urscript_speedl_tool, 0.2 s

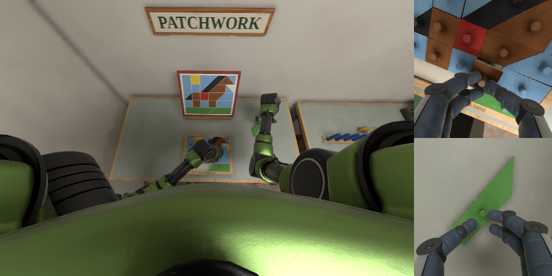R 360 821 444, -12 99 -4, -96 -12 -26, 16, tips 0 -17 145, 12 16 146, -12 16 146. L 26 817 180, -12 99 -3, 96 13 25, 2, tips 0 11 145, 12 -11 147, -12 -5 145. Base. Head -2 69. Camera 1674, 0 93 36, 100 0 0

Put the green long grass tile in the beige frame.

speedl(in_tool([0.000, 0.000, 0.000, 0.00, 0.00, 0.00]), a=5) # right
rq_move(223) # right
set_thumb([0.000, 0.000, 0.000]) # right
set_index([0.000, 0.000, 0.000]) # right
set_middle([0.000, 0.000, 0.000]) # right
speedl(in_tool([-0.003, 0.003, 0.026, 0.00, 0.00, 0.00]), a=5) # left
rq_move(255) # left
set_thumb([0.000, 0.000, 0.000]) # left
set_index([0.000, 0.000, 0.000]) # left
set_middle([0.000, 0.000, 0.000]) # left
set_base([0.000, 0.000, 0.00])
set_head([0.00, 0.00])
